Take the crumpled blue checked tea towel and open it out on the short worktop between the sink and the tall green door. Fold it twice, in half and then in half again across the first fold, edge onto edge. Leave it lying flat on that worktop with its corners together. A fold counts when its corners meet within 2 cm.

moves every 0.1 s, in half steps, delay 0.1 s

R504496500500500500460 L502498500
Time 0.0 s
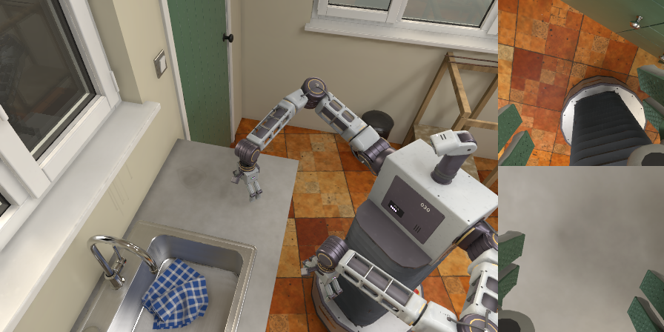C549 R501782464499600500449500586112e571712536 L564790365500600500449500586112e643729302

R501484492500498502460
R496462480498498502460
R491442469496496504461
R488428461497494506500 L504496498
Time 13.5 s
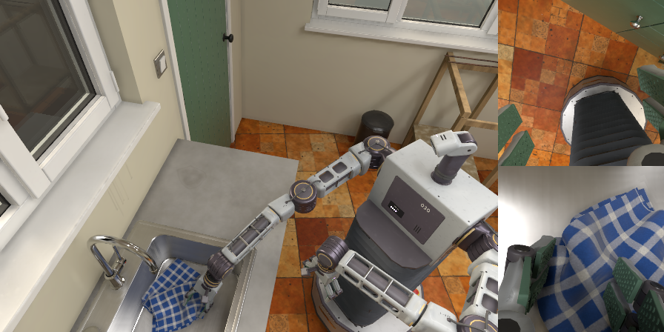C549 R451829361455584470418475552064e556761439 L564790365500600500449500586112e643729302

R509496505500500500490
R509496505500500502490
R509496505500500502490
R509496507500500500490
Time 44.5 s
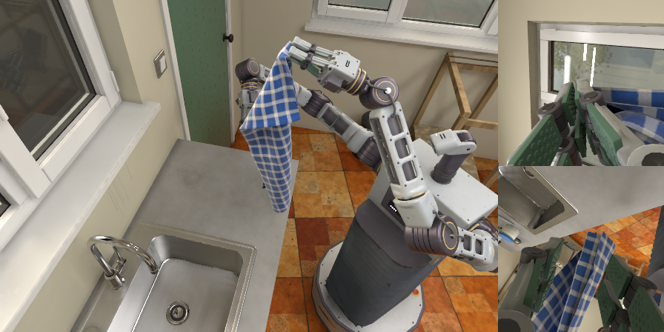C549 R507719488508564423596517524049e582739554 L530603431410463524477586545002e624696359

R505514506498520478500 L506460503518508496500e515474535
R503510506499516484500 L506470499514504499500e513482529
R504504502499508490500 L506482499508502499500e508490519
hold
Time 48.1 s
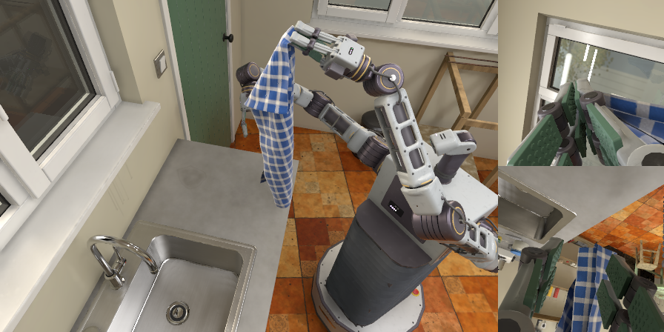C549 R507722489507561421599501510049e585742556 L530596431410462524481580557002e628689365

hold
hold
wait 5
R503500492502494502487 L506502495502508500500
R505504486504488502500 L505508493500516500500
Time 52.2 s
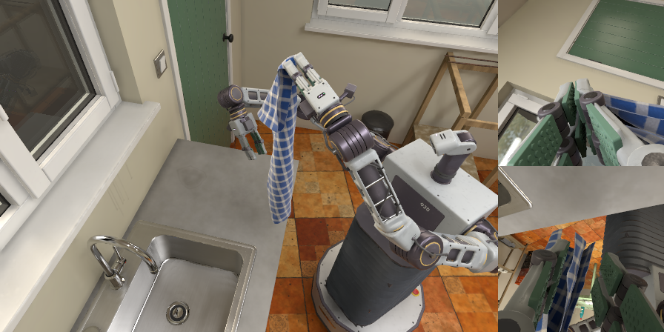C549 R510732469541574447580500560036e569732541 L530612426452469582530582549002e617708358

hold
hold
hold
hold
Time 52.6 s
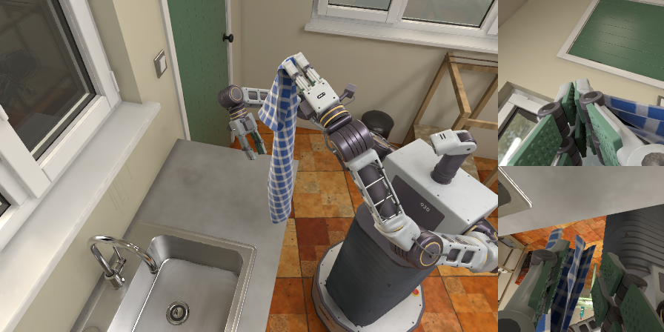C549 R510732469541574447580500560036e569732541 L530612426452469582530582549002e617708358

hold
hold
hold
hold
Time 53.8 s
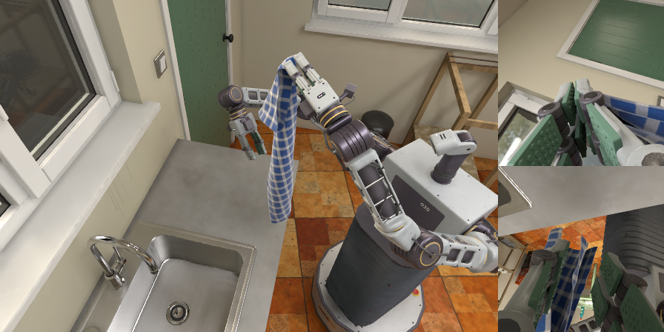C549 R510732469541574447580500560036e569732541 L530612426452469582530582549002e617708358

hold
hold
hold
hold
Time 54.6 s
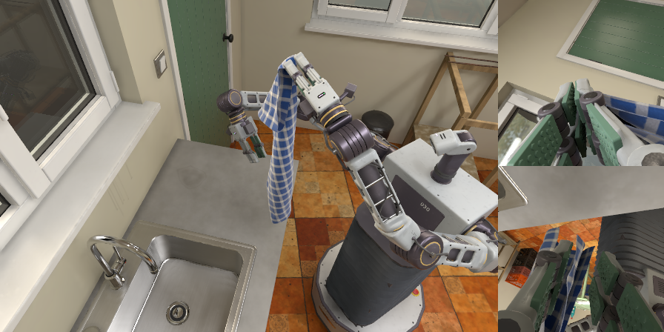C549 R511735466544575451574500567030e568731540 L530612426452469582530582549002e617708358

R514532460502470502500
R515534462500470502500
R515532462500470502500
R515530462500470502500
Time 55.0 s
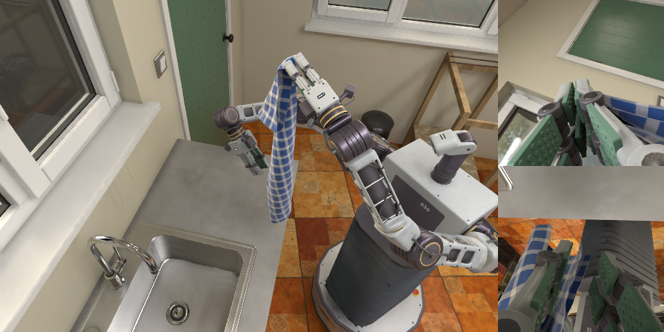C549 R513743458553576463557500582030e563731534 L530612426452469582530582549002e617708358

R513526469502474502500
R510518477502482502500e486492475
R507508487500490502500
hold
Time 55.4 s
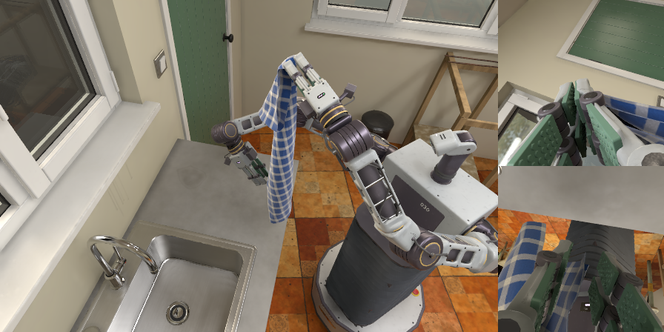C549 R515749452558577473542500591030e559730528 L530612426452469582530582549002e617708358

hold
hold
hold
hold
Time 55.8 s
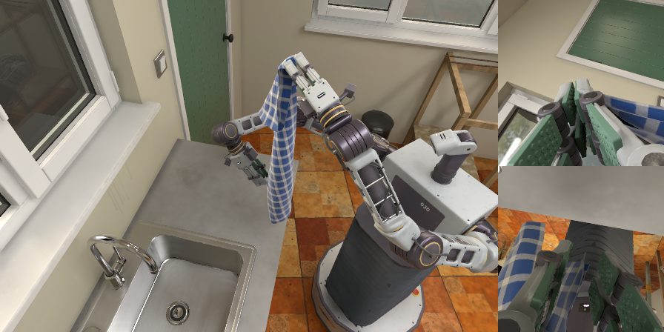C549 R515749452558577473542500591030e559730528 L530612426452469582530582549002e617708358

R504496498
hold
hold
hold
hold
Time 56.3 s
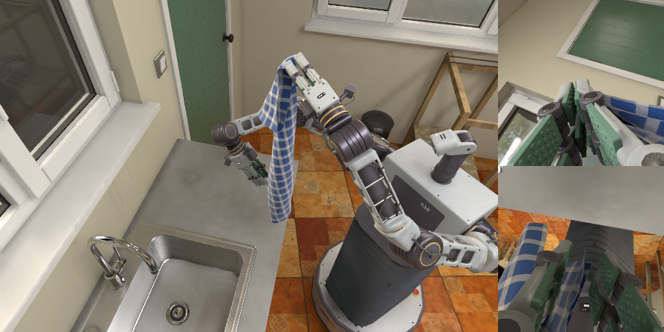C549 R515749452558577473542500591030e559730528 L530612426452469582530582549002e617708358

hold
R508502499
R516508499
R522516496
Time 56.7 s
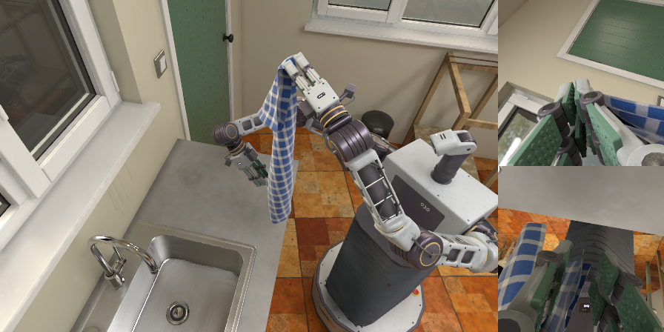C549 R516750452558577473542500591030e559730528 L530612426452469582530582549002e617708358

R524520496
R524522494
R523522492
R523524490
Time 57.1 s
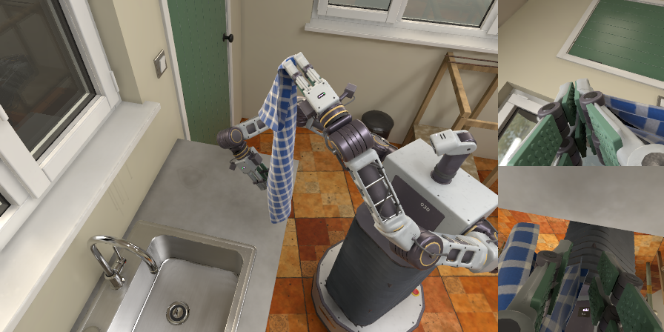C549 R520755451558577473542500591030e561732531 L530612426452469582530582549002e617708358

R523522490
R521518490
R516512495
R510506497
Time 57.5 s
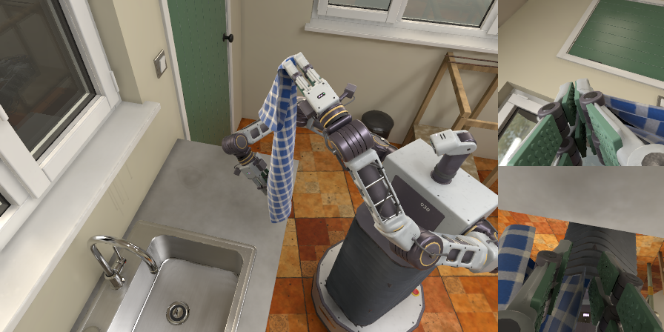C549 R524760449558577473542500591030e562734533 L530612426452469582530582549002e617708358

hold
hold
hold
R502494500500500500470
hold
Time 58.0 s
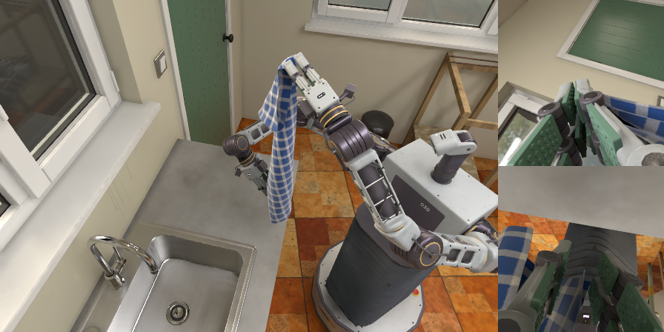C549 R524761449558577473542500591030e562734534 L530612426452469582530582549002e617708358

hold
hold
R504498498
hold
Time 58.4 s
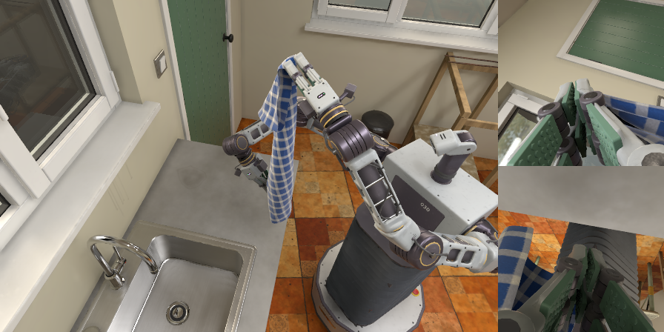C549 R524760449558577473542500591002e562734534 L530612426452469582530582549002e617708358

hold
R504496500
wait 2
L506496499
R502488500e498488496 L506490499e501488506
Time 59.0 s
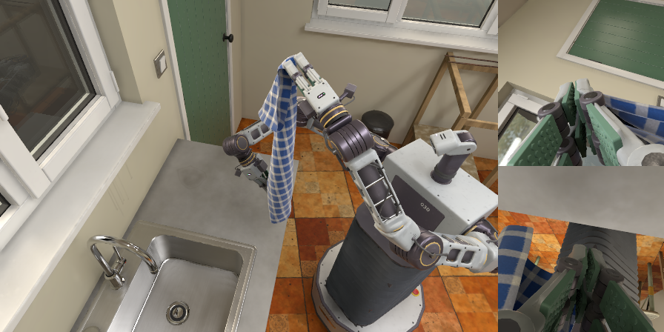C549 R524760449558577473542500591002e562734534 L530612426452469582530582549002e617708358

R502476500e498474496 L508476499e501476506
R504460500e498464496 L508460499e501462508
R506450499e495460494 L508450499e503450512
R504448500e495458494 L506448499e505446514
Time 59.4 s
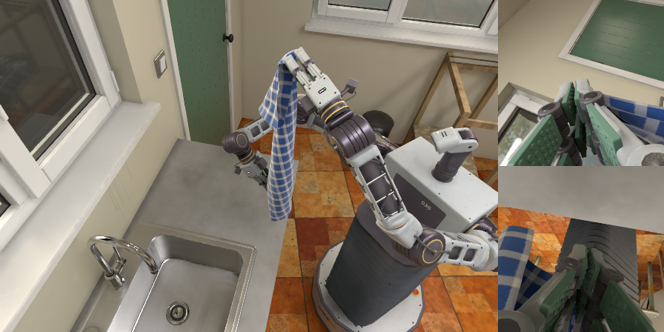C549 R524756449558577473542500591002e562730534 L530607426452469582530582549002e618703358

R502454500e495460494 L506454499e503454510
R502458498e495462494 L506460499e499460508
R504462498e496464496 L504464498e498464504
R504462500e498464496 L504462498e498462504
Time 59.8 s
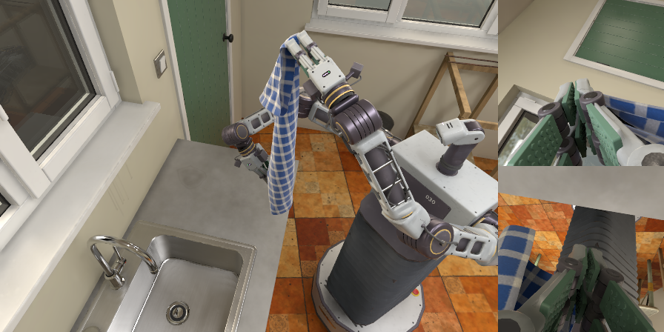C549 R524746449558577473542500591002e562721534 L530597426452469582530582549002e618693359

R504458500e498460496 L506458497e499458506
R504458500e498460496 L508460499e499460506
R504460500e495464494 L508462499e499462506
R504462500e496464496 L506462499e499462506
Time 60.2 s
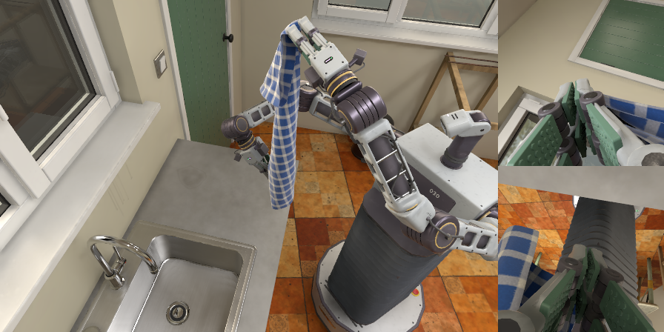C549 R524738449558577473542500591002e562713534 L530589426452469582530582549002e618685359

R502464498e496462496 L506464499e498464504
R504472500e498466496 L506474499e494474499
R504484500e498480496 L506486497e494488499
hold
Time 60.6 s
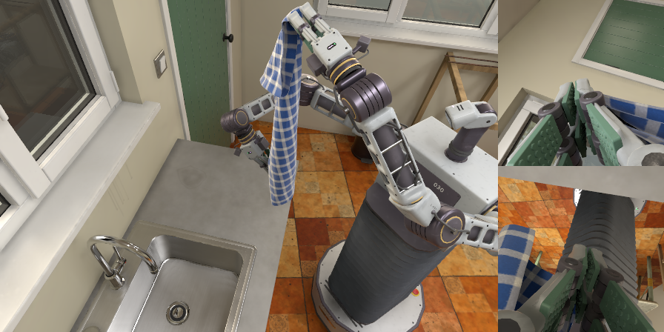C549 R524731449558577473542500591002e562705534 L530583426452469582530582549002e618679358

hold
hold
hold
hold
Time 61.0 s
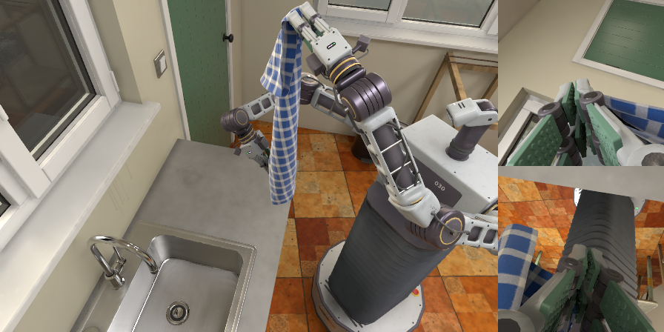C549 R524731449558577473542500591002e562704534 L530582426452469582530582549002e617679358

hold
hold
hold
R482484498503498510500 L511510491501500494500
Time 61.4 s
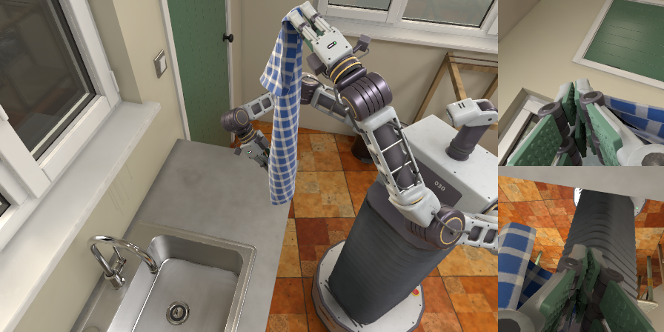C549 R524731449558577473542500591002e562704534 L530582426452469582530582549002e617679358

R458470498506494520500 L518528482505502486500
R439458496509490529500 L521542470508502479500
R427454495509488533500 L523550468508502477500
R423448495509486535500 L525552470508502475500
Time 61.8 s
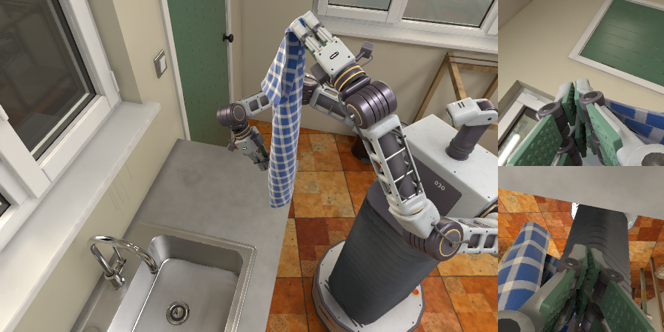C549 R516726449549584478538502593002e559701529 L532588423449471581538577551002e616685350

R423448497509486537500e479458444 L528554473508502473500
R423448497509486537500e483454443 L528554475508502473500
R421448497509488537500 L526552474508504473500
R421450497509488537500 L523552472508504475500e514534453
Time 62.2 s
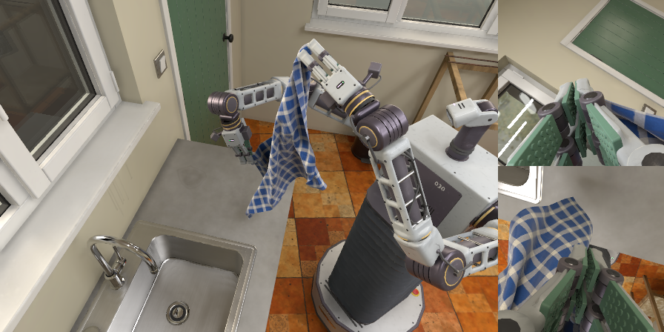C549 R498715448528595488527504596002e555692518 L536601417445476580552565556002e617695337

R421450495510488539500 L521556472508502475500e518534452
R421452495510488539500 L523554472508500475500
R423454493508488539500 L523554472506500475500
R425454493506488540500 L523552472506500477500
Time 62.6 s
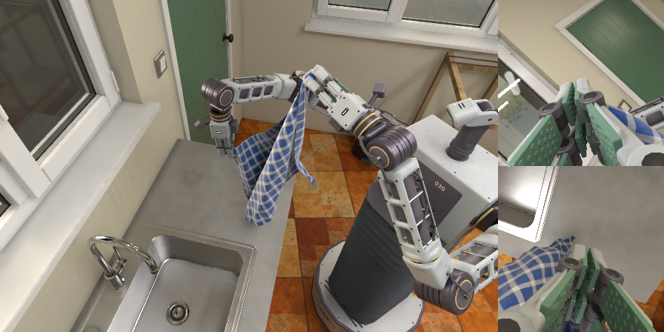C549 R481705447503600496518504598002e553685508 L541614411441481579563550559002e622703325

R425454493506490540500 L522556474504500478500
R427456491506490540500e499478466 L520556474504498480500
R427460489504490540500e499482470 L518554472504498482500
R429460489502490540500e498490476 L518554472504498482500
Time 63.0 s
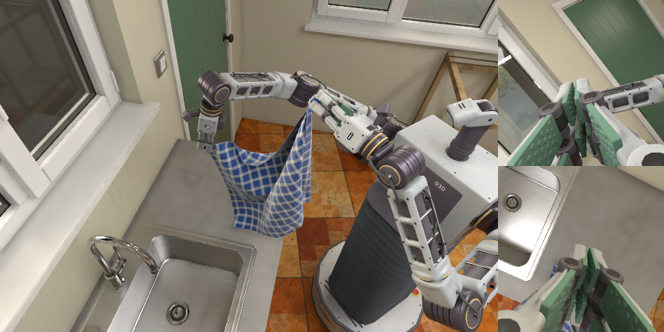C549 R464696445476597499509503600002e553681501 L544626405438488577570536562002e627710317

R429462489502490540500e496496478 L518558474504496480500
R431462488502490540500 L516556476502496482500
R432464486500490540500 L516556476502496484500
R432466486500490540500 L516556474502496484500
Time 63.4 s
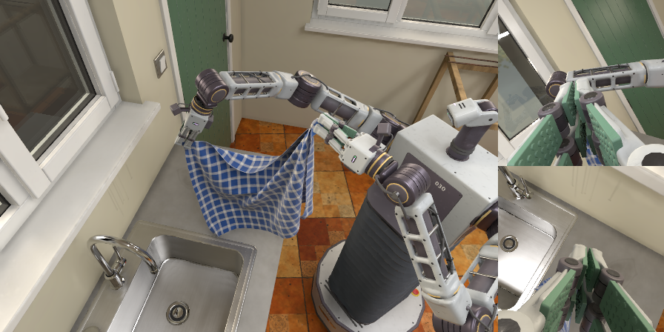C549 R448689443451587498501503600002e553679497 L547639400434495575572524565002e633717309

R432466484500492540500 L516556474501494484500
R434466484498492540500 L514556475501494484500
R436468484498490540500 L514554475501496484500
R434468486498490540500e492510483 L514554475501496486500
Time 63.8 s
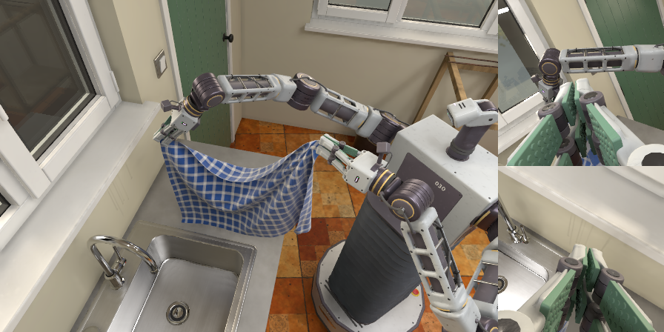C549 R433682439429570494494503600002e552680495 L550652394431502572572514568002e639723304

R434468486498492540500e492510477 L514556477501494486500
R436466484498492540500e489514469 L514556475501494484500
R438468484498490538500 L514554475501494484500
R451472487499492534500 L512546479501496488500
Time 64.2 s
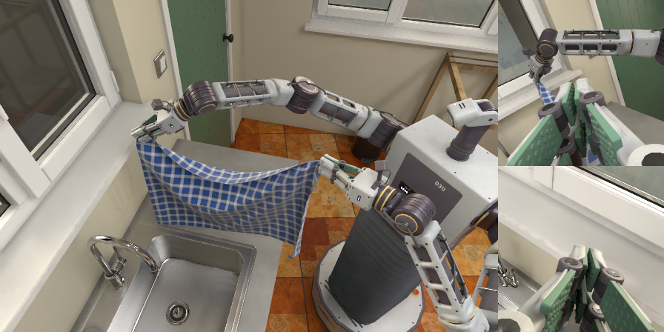C549 R418676436413548488487502599002e551682492 L552665389428509569570506571002e646728299

R465478491498494526500 L511532485501496492500e519510490
R484486496 L507516493e510502495
R498494500501498506500 L506502499500500498500
R506494499
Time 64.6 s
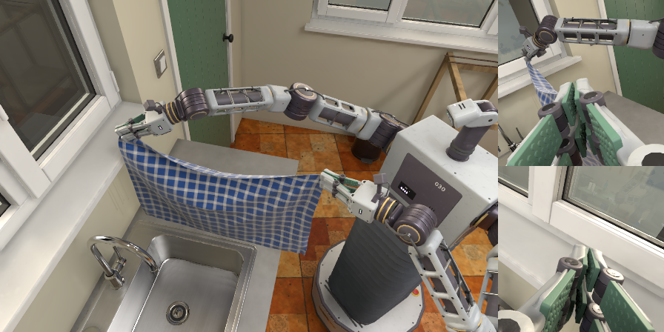C549 R409672434407532483482500598002e549685487 L553673386427513567568501574002e651731296

hold
hold
hold
R508496497
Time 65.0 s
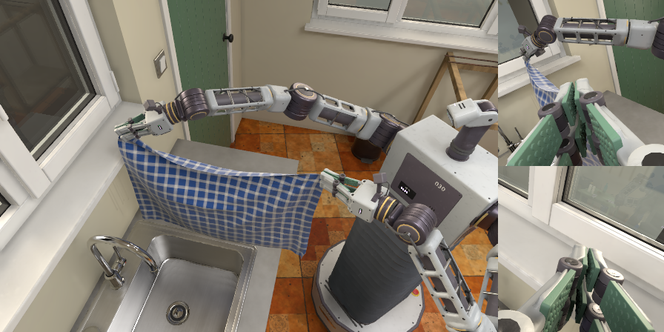C549 R409672434406531483482500598002e549685488 L553673386427514567568500573002e651730296

L502496498
R508496499
hold
hold
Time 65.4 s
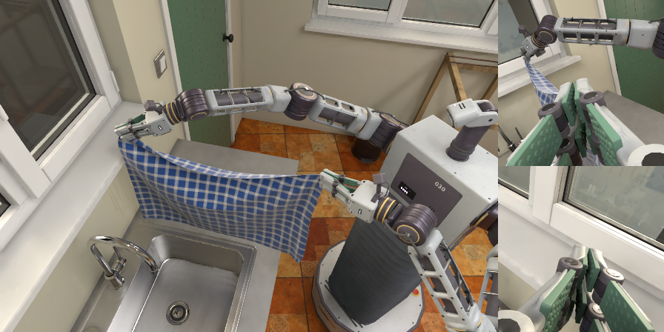C549 R409672434406531483482500598002e549685488 L553673386427514567568500573002e651730296

L506498497
hold
hold
L504496500
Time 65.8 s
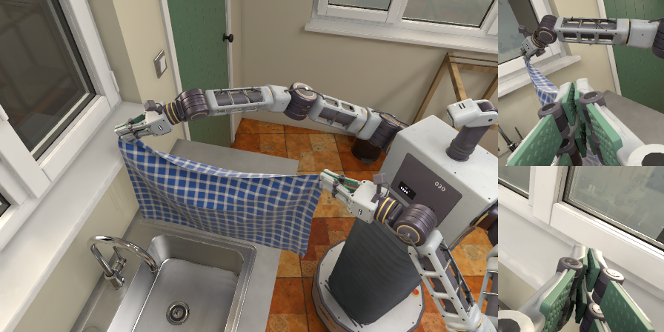C549 R409672434406531483482500598002e549685488 L553673385427514567568500573002e651731296

hold
hold
hold
hold
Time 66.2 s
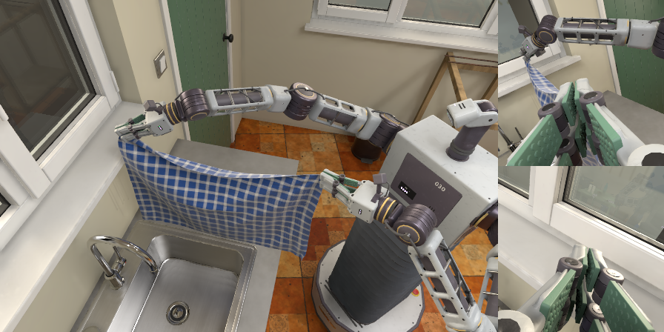C549 R409672434406531483482500598002e549685488 L553673386427514567568500573002e651730296

hold
hold
hold
hold
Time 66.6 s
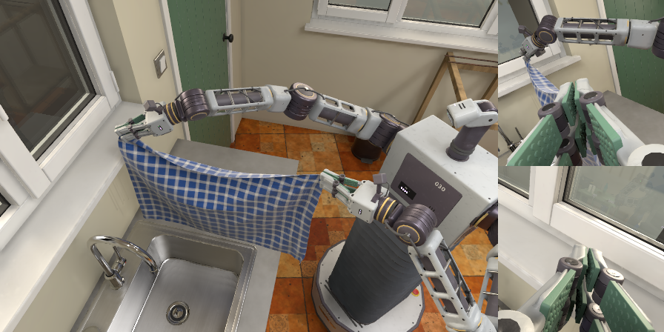C549 R409672434406531483482500598002e549685488 L553673386427514567568500573002e651730296

hold
hold
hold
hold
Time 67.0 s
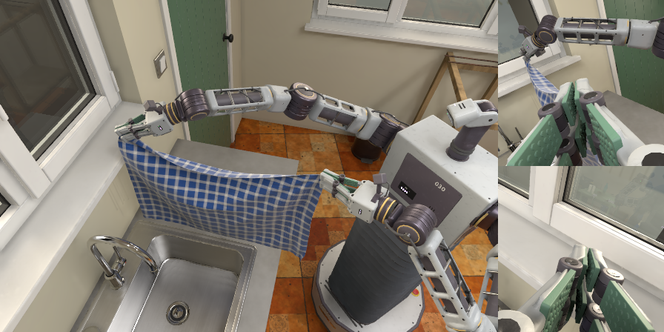C549 R409672434406531483482500598002e549685488 L553673386427514567568500573002e651730296

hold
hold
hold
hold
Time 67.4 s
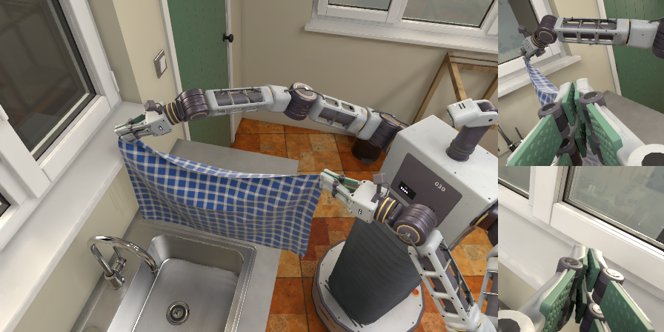C549 R409672434406531483482500598002e549685488 L553673386427514567568500573002e651730296

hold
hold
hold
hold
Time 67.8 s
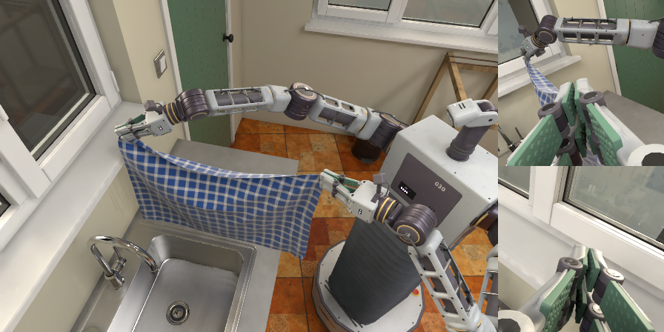C549 R409672434406531483482500598002e549685488 L553673386427514567568500573002e651730296

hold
R503514510500502498500 L509514511500498500500
R500532522500502496500 L517532527
R501546534498502496500 L520546540496498500500
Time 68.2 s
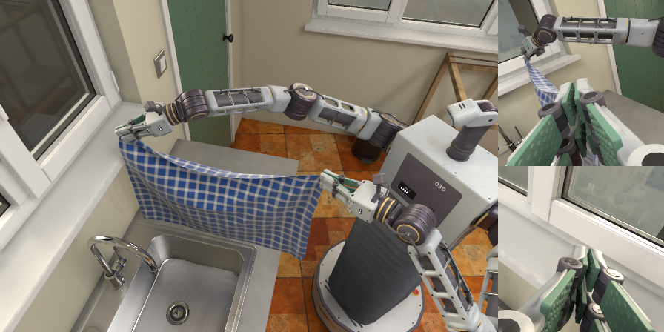C549 R409675435407532484483500599002e549685488 L554676387427514567568500574002e651731296

R504550546495504494500 L521552550494500501500
R511556557495504492500e502516548 L522558562492502505500
R516558565493504491500e505518556 L522562568489504507500
R520558568491506491500 L523562572487506509500
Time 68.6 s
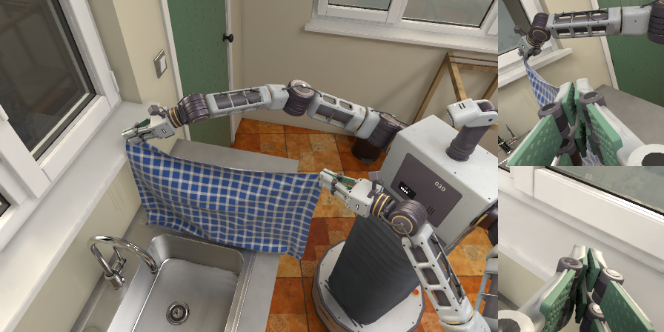C549 R409687446408536486486504599002e549689499 L557688399427516566568506573002e652735297

R520560568491506491500 L521562572485506509500
R520558568491506491500 L521560570485506509500
R520558568491506491500 L521560570487506509500
R520558568491506491500 L521562572487508511500
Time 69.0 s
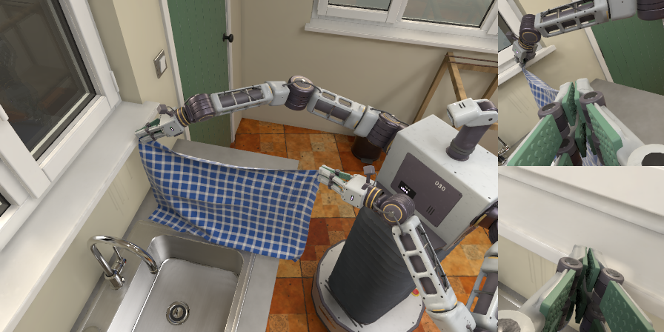C549 R412700461410541487491511599002e552695513 L561702415429518568570518569002e648741301

R520558568491506491500 L521560572485508511500
R521558570491506491500 L521562572485506509500
R519556571491506491500e515518535 L521562572487506509500
R517556571491508491500e517514531 L519562571487506511500
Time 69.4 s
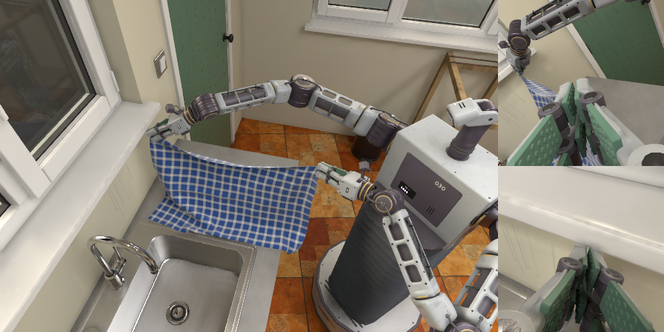C549 R416714476412546489497518598002e557701525 L564716431431520569571530563002e643747308

R516556569491508491500 L517560571485506511500
R516558569491508491500 L515560571485508511500
R513558571491508491500 L513560573485508511500
R511558571491508491500 L513562573487508511500
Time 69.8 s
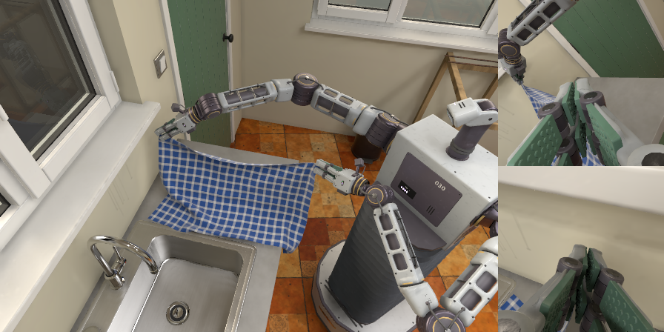C549 R418727492415551490504525597002e562705533 L567730447433522571571543555002e638754318

R510556569491508493500 L513560571487508511500
R513556571489508493500 L513562571485508511500
R512556569489508491500 L513560571485508511500
R513556571491510491500 L513560573487508511500
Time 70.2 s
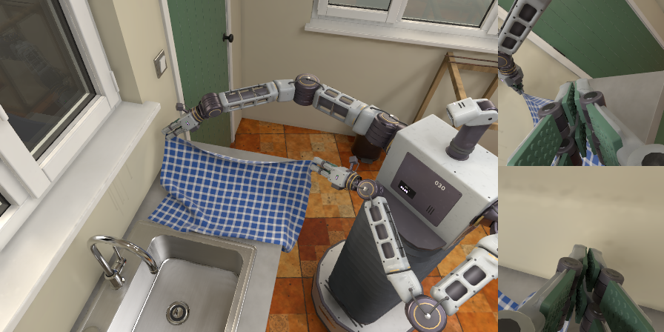C549 R420741508418556491511531594002e565709539 L569744463435524572570554546002e633759328

R511556571491510493500 L513562571487508511500e481512554
R512558569491510493500 L513562571485508511500e481508552
R512558565491510495500 L512560567485508513500e483510554
R514554561490510497500 L512560561485508513500e487510549
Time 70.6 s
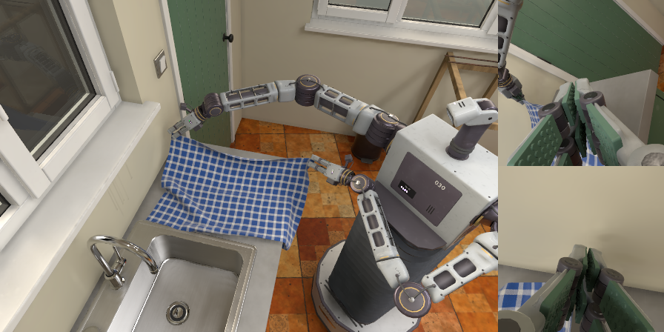C549 R422754523420560493520537591002e568712541 L570758479437526573567565535002e630763340

R513552555490508497500 L511556555487508511500e488506545
R513550551492508497500 L511554553487508511500
R513552549492510499500 L513556551487508511500
R515552549490510499500 L513556551487508513500
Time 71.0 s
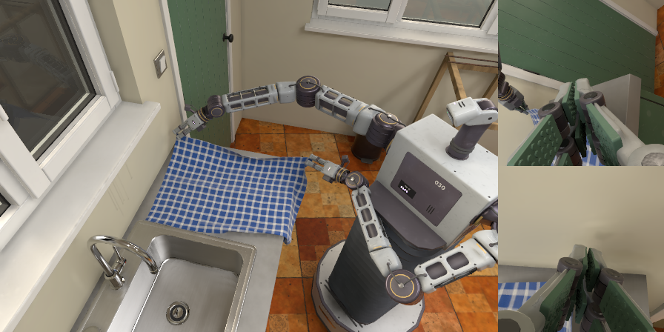C549 R423767535421561494526543587002e569715543 L572771492439528574563574524002e627765350

R515550549490510499500 L513554551487508513500
R512540541492508501500 L512544543489508509500
R511532531494508501500 L509536533491506507500
R510528525496506500500 L508530525491506507500
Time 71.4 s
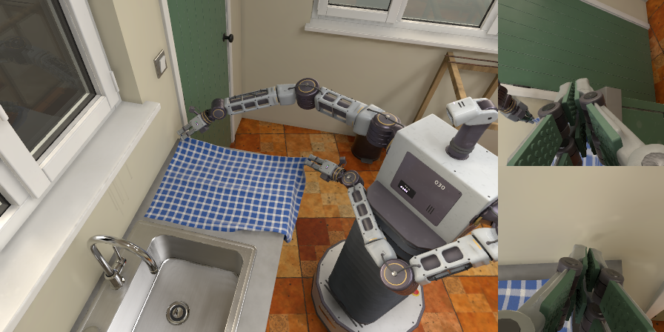C549 R425778545421561494532548582002e569718543 L574782502441529575558580514002e627768360

R510526523496506498500 L510528525493506507500
R510520521 L506524522495504507500
R509512513498504500500 L508518517496502504500
R509504505 L505508508496502502500
